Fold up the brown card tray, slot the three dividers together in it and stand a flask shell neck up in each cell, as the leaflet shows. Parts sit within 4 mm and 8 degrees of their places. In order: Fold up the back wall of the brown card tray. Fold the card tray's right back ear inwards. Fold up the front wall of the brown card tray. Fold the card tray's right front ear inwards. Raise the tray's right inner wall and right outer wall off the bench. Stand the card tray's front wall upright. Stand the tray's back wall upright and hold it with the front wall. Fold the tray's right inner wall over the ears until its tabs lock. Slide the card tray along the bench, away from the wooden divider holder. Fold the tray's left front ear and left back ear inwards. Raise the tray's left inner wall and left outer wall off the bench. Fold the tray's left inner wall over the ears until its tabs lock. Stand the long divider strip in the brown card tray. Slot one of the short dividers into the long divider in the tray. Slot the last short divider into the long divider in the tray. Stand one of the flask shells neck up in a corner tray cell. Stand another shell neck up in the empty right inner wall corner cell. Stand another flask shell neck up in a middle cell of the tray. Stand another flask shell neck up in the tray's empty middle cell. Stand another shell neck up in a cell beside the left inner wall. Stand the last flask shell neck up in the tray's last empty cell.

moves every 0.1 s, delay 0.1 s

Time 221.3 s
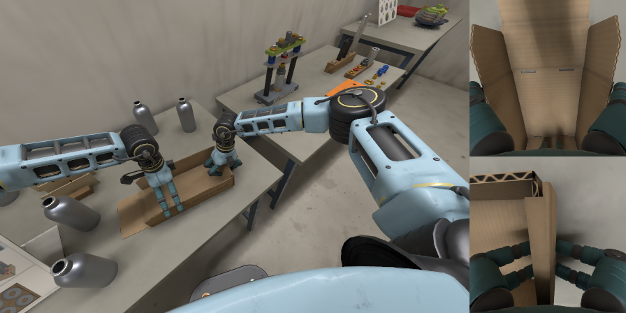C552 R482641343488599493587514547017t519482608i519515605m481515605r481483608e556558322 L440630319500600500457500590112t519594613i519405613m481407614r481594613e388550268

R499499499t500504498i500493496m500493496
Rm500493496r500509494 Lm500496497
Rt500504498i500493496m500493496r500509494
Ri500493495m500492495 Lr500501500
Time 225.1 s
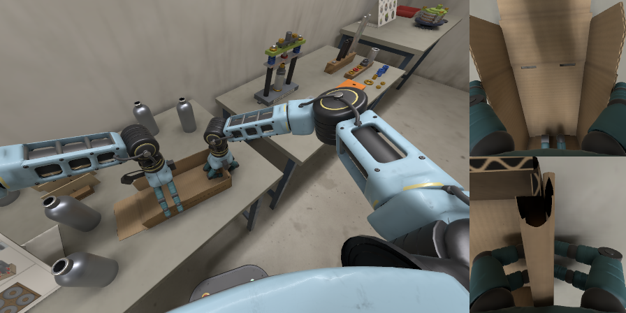C552 R482645344500600499588500548006t519487608i519510605m481510605r481489605e548559323 L440630319500600499457501590112t519594613i519407614m481405612r481597610e388550269

hold
Li500496496r500498502
Ri500499500m500499501r500501501 Lr500498502
R501505499 Lr500498502
R501500499i500500499m500499500r500501500e499496500 Lr500497502
R501496499t500498500i500502500m500501500r500499500 Li500496496
R501494499t500496500i500504500m500504499r500496499
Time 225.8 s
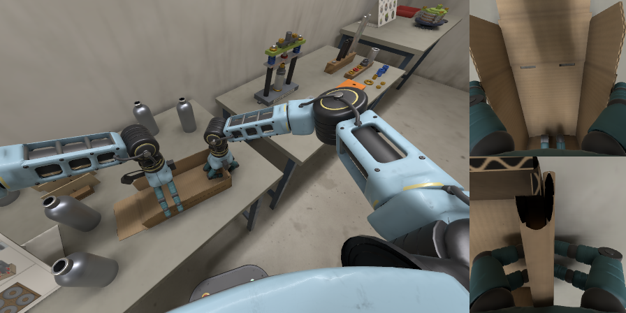C552 R482645344500600500588500548007t519487608i519510606m481511606r481488607e548558323 L440630319500600500457500590112t519594613i519406613m481405612r481595612e388550269

R500493499t500493500i500508501m500507500r500493500
R497494497t500493501i500509502m500510502r500490501
R495499496i500508502m500508503r500492502 Li500498498r500502498
R495505496t500497501i500505502r500495502 Li500501500r500503497
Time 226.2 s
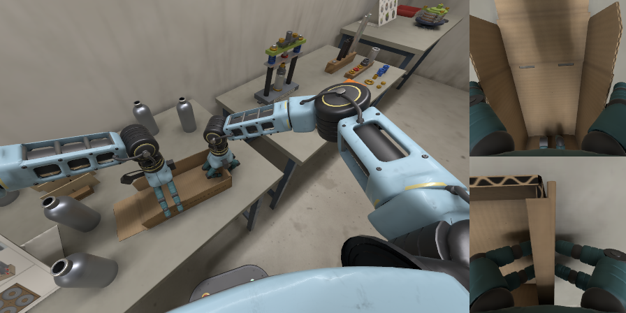C552 R482643343500600500588500548020t519481608i519517607m481517606r481482607e548556322 L440630319500600500457500590112t519594613i519405612m481405612r481591615e388550268

R497510497m500503502 Li500501501r500504497
R499512498i500502501 Lr500504496
R501512499 Lr500503497
R501512499 Lr500500499
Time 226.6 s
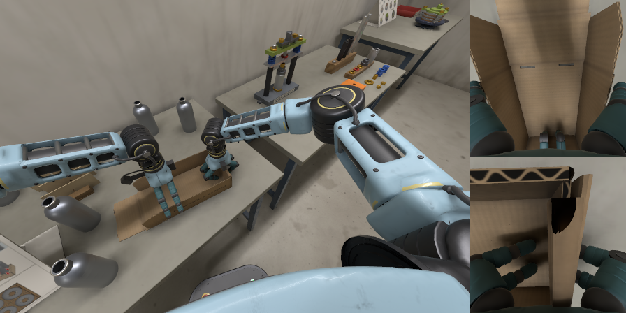C552 R480645342501600499588500548027t519478609i519522608m481522609r481478609e546558322 L440630319500600500457500590112t519594613i519406613m481405613r481595612e388550268

R502512500t500499501 Lr500501499
R502512500t500498501
Rt500497502
Rr500498502 Lr500502498
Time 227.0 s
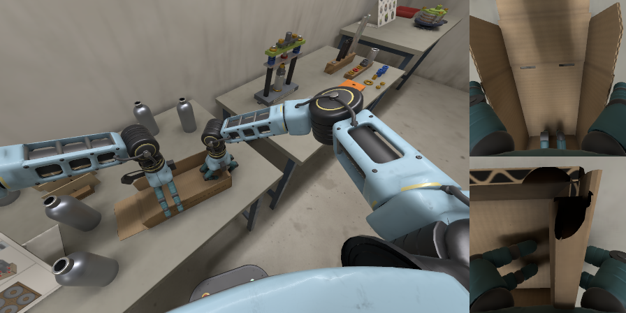C552 R480646343500600500587500548027t519479607i519522609m481522609r481479607e546559323 L440630320500600500457500590112t519594613i519405612m481405612r481594613e388550269

Rt500496503r500498503
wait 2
R503503500t500495504r500497504
R502496500
R502493500t500495504r500497504
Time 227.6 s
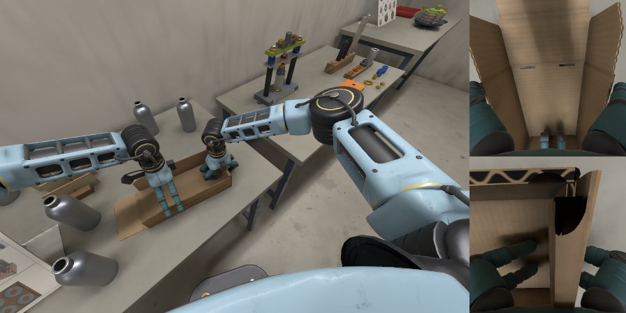C552 R480645343500600500588500548028t519478608i519522609m481522609r481478608e546558323 L440630320500600500457500590112t519594613i519405612m481405613r481594613e388550269

R501492499
R502493499r500499501 Li500501501r500502498
R503496499t500501499r500501498
R503503500t500503498r500502498
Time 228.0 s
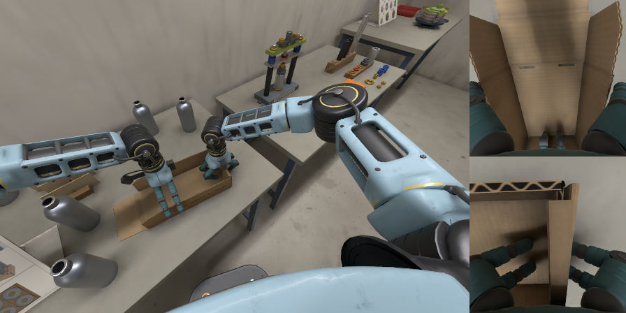C552 R480643342500600500588500548032t519474612i519522609m481522609r481475611e547557322 L440630319500600500457500590112t519594613i519405612m481405612r481594613e388550268

R502509500t500503498r500502498 Lr500501500
R501513500
R501512499t500501499 Lr500499501
R501512499
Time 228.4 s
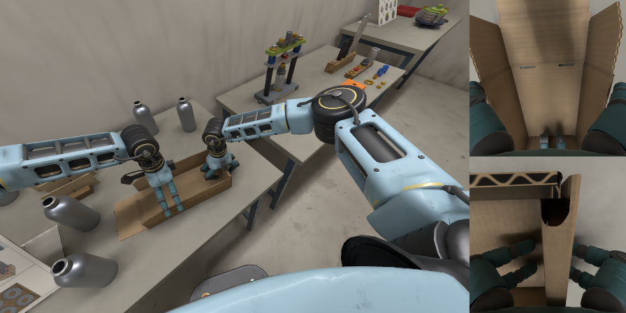C552 R481645343500600499588500548029t518478609i519522609m481522609r481478609e547558322 L440630319500600500457500590112t519594613i519405612m481405612r481596612e388550268

R502512500
R502512500t500499501
hold
R503512500500500499500r500499502
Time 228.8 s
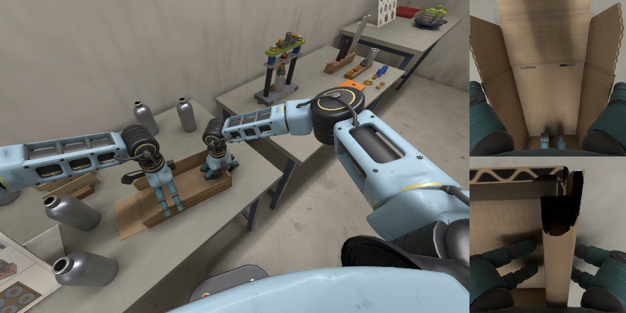C552 R480646344500600500587500548028t518478608i519522609m481522609r481478608e547559323 L440630320500600500457500590112t519594613i519405613m481405613r481595612e388550270

Rt500498502r500498502
Rt500498503r500498503
hold
Rt500497503
Rr500497503
R503506500t500494504i500503501m500503501r500494504
R503496500t500493504r500493504
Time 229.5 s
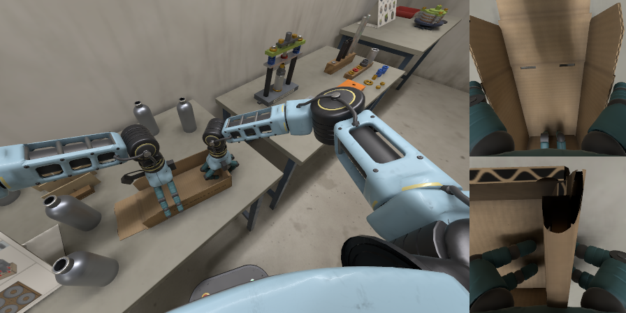C552 R480646344499600500587501549028t518479608i519522609m481522609r481478608e547559323 L440630320500600500457500590112t519594613i519405613m481405612r481595612e388550270

R502483499t500493504r500493504
R500467498i500501500 Lr500499501
R499452498t500498501r500499501
R501444498t500502498r500502498
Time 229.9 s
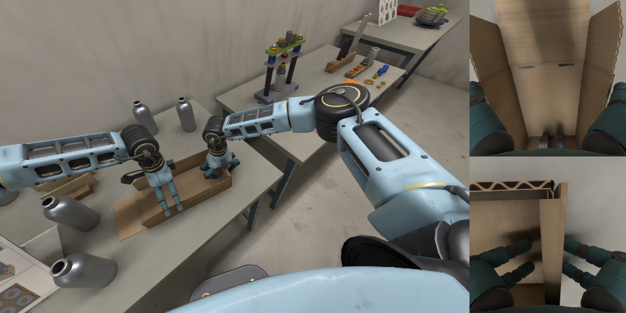C552 R481641342500600500587500548036t518472612i519525610m481525610r481473612e548556322 L440630319500600499457501590112t519594613i519405612m481405612r481595612e388550268

R502451499
R502468500t500502498
hold
hold
